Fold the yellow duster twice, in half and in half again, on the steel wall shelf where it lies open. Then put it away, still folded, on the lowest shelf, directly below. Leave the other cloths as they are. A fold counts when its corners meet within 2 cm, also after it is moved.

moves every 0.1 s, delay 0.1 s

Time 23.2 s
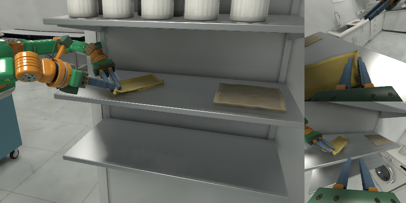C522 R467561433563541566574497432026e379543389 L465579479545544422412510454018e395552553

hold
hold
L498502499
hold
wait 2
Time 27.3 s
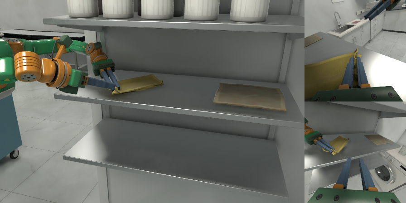C522 R467561433563541566574497432026e379543389 L465579479545544422412510454009e395552553

hold
hold
hold
hold
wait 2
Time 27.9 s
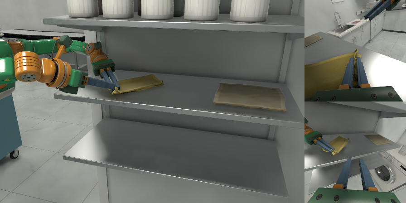C522 R467561433563541566574497432026e379543389 L465579479545544422412510454009e395552553

hold
hold
hold
hold
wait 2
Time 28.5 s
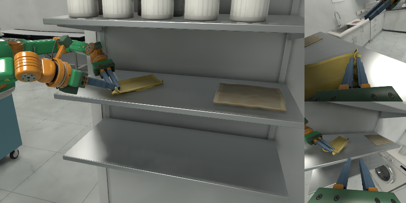C522 R467561433563541566574497432026e379543389 L465579479545544422412510454009e395552553

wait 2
L493493495497501500500
L486485490493501500500
L482478489491500500500
L483474492489499500500
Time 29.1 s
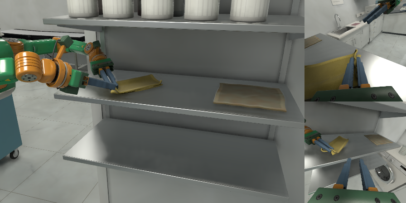C522 R468561433563541566574497432026e379543389 L463577477545540420411508454008e393552554

L497475505490497501500
L515480519492495502500
L525483526493494501500
L528487527494494499500
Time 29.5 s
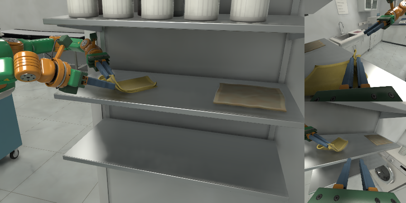C522 R467561433563541566574497432026e379543389 L462567479548530418414500450008e390551556

L530493527497493499500
L531500525499493500500
L530508521502493501500
L527513516504494502500
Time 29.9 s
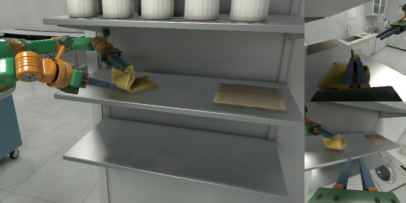C522 R468561433563541566574497432026e379543389 L475563491555525420418497443008e393552554

L517510508503496502500
L506505502
hold
hold
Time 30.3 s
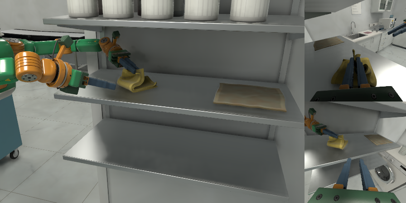C522 R468561433563541566574497432026e379543389 L483567495558529424421497438008e397553551

hold
hold
hold
L510499504498495504500
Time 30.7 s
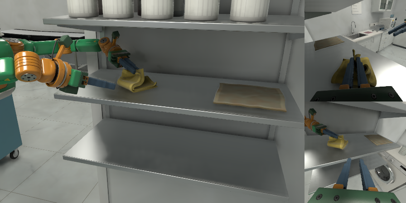C522 R467561433563541566574497432026e379543389 L483567495559529424422497438008e397553551

L519498508496490509500
L519501506494489512495
L512505503493490514500
L507507501492491515500
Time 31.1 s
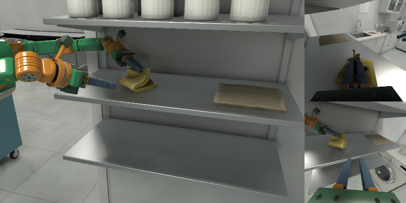C522 R467561433563541566574497432026e379543389 L489567498563532429429486431004e400552548

L503508500492491515500
L502509499492492516500
L502509499493492516500
L502509499494493514500
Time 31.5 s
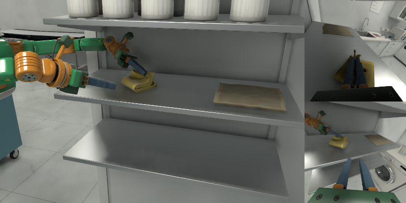C522 R467561433563541566574497432026e379543389 L492571498564538433444463426004e403551546

L501507499495494512500
L499504499497496507500
hold
hold
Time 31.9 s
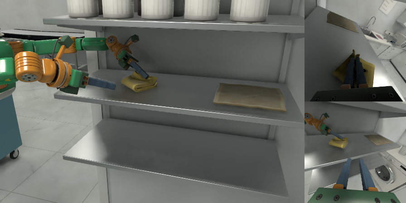C522 R468561433563541566574497432026e379543389 L493574498562544435458449425004e404550544

hold
hold
L502500502498498503500
L505500504495497505500
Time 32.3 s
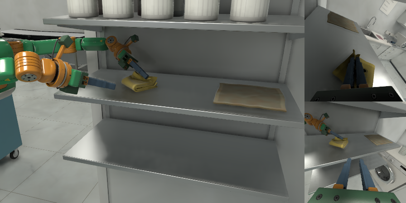C522 R467561433563541566574497432026e379543389 L493574498562544435458448425004e404550544

L506500505495496505500
L505500504496496504500
hold
L499499500
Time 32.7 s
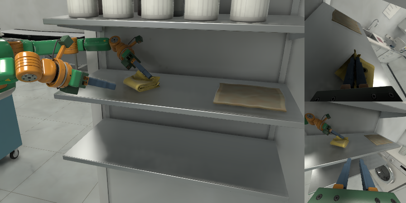C522 R468561433563541566574497432026e379543389 L496574500562544435465441427004e407550540

L498499500499499500500
hold
hold
L497499499500500500514
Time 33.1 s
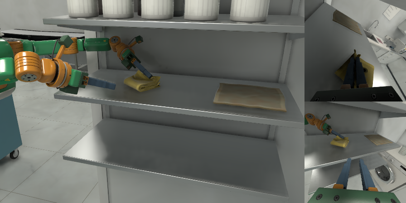C522 R467561433563541566574497432026e379543389 L496574501563543435466440427004e407551540

hold
hold
hold
hold
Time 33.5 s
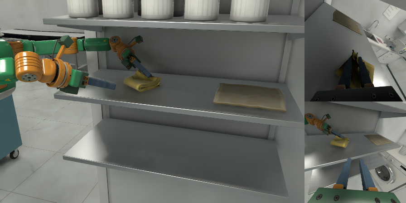C522 R467561433563541566574497432026e379543389 L496574501563543435466440427018e407551540

hold
hold
hold
hold
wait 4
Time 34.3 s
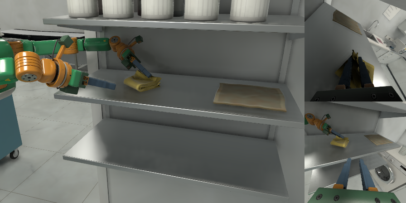C522 R467561433563541566574497432026e379543389 L496574501563543435466440427018e407551540

hold
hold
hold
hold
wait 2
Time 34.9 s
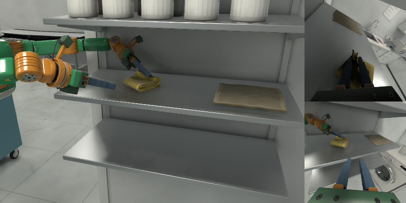C522 R467561433563541566574497432026e379543389 L496574501563543435466440427018e407551540

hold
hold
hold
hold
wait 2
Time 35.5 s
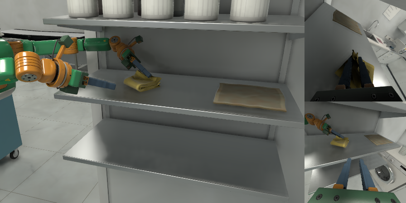C522 R467561433563541566574497432026e379543389 L496574501563543435466440427018e407551540

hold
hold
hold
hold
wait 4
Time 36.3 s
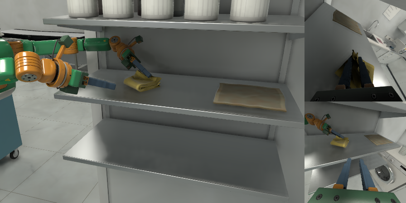C522 R467561433563541566574497432026e379543389 L496574501563543435466440427018e407551540

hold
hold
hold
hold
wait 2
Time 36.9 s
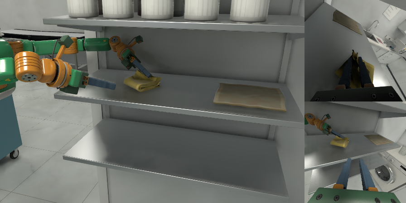C522 R467561433563541566574497432026e379543389 L496574501563543435466440427018e407551540

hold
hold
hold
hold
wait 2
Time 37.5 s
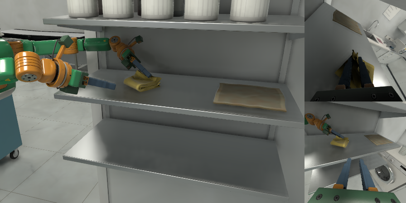C522 R467561433563541566574497432026e379543389 L496574501563543435466440427018e407551540

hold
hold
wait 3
L498500499501500500504
hold
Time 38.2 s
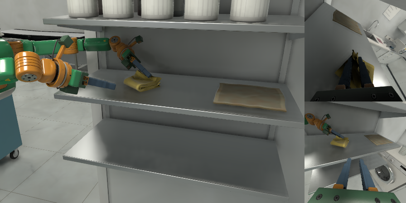C522 R467561433563541566574497432026e379543389 L496574501563543435466440427018e407551540

L498498499500500499504
L499493500501502495500
L500489502502503491518
L501486503503504488500
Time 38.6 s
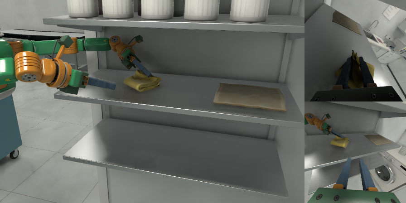C522 R467561433563541566574497432026e379543389 L497573501563542435464442427026e407551540

L501487502505505487523
L502490500507505487500
L503493499508505488500
L504497497509504489500
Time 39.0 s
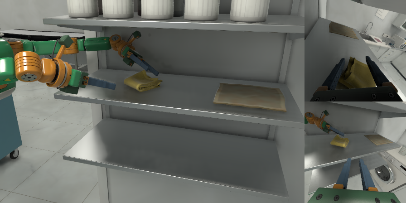C522 R467561433563541566574497432026e379543389 L498568502566535433450455426066e407551540

L504499497509502490500
L501500497506501494500
hold
hold
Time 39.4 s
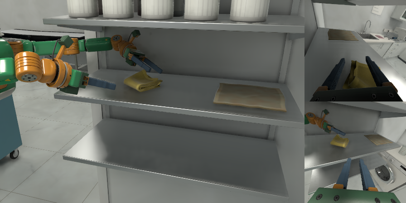C522 R468561433563541566574497432026e379543389 L501568501567534435442471424066e409551538

L497499500
hold
hold
hold
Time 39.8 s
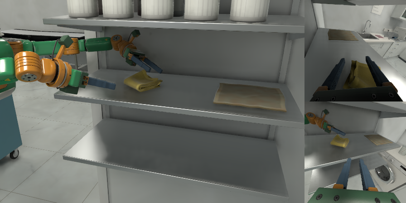C522 R467561433563541566574497432026e379543389 L501568501567534435441471424066e409551538

hold
hold
L496499499
hold
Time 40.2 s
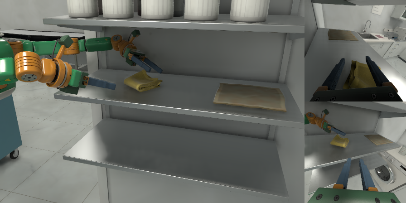C522 R467561433563541566574497432026e379543389 L501568501567534435441471424066e409551538

hold
L497499498
hold
L496502498502501500480
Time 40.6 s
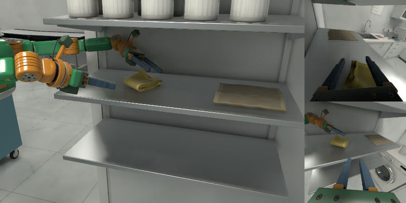C522 R467561433563541566574497432026e379543389 L500568501568534435442471424066e408551538

L495507499505502499500
L494512499507503499487
L493515499508504499500
L494515499508505499500
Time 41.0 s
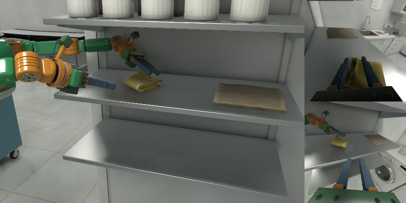C522 R467561433563541566574497432026e379543389 L499571501566539435439477424041e408551538

L495513499508504499500
L495509499506503499493
L494504497
L493500496500500500490
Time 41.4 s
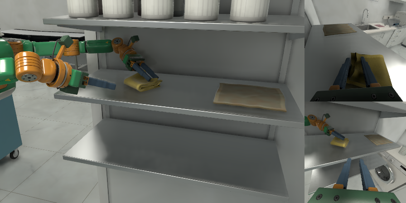C522 R468561433563541566574497432026e379543389 L498576501563544436434485426034e409552537

L493499496500500500490
L494500497500500500493
L495500496
L495500496500500500493
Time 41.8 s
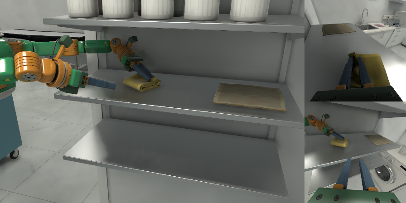C522 R467561433563541566574497432026e379543389 L497577500563544436435485426017e408552539

L494500496
L494500496500500500496
L494500496
hold
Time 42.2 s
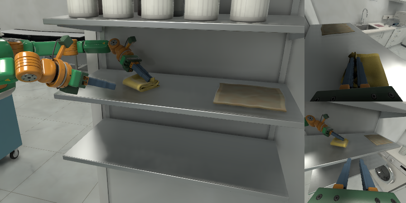C522 R467561433563541566574497432026e379543389 L496577499563544436435485426007e406552541

L497500498
hold
hold
hold
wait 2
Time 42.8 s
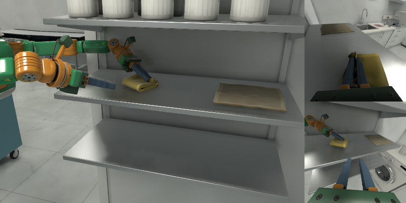C522 R467561433563541566574497432026e379543389 L495577499563544436435485426007e406552541

hold
hold
hold
hold
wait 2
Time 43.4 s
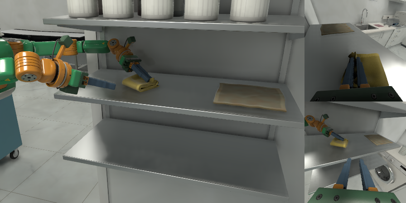C522 R467561433563541566574497432026e379543389 L495577499563544436435485426007e406552541

hold
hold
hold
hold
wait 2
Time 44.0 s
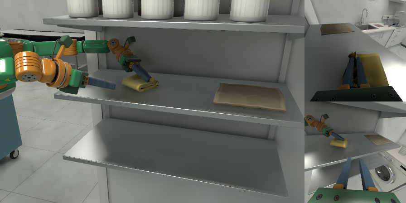C522 R467561433563541566574497432026e379543389 L495577499563544436435485426007e406552541

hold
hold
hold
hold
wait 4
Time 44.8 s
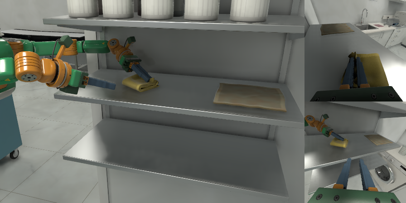C522 R467561433563541566574497432026e379543389 L495577499563544436435485426007e406552541

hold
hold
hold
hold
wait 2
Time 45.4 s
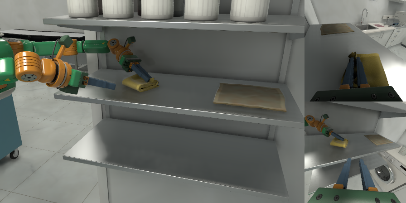C522 R467561433563541566574497432026e379543389 L495577499563544436435485426007e406552541

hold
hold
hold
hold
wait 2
